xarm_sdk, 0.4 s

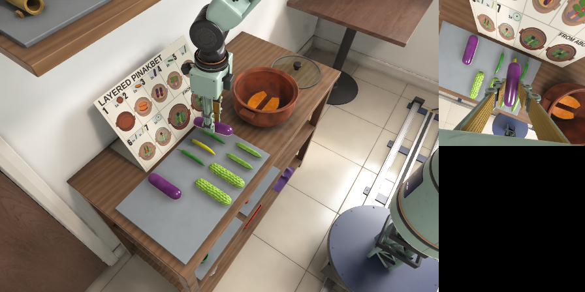R 764 279 944, 1 2 -100, 25 -97 -1, 35. Camera 358 786 1703, 35 -47 -81, -81 -59 -1
arm.set_servo_cartesian([763.8, 278.9, 944.0, -179.2, -0.7, 14.4])
arm.set_gripper_position(171)

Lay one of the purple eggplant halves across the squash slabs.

arm.set_servo_cartesian([746.3, 171.8, 943.6, -180.2, 0.1, 6.7])
arm.set_gripper_position(133)
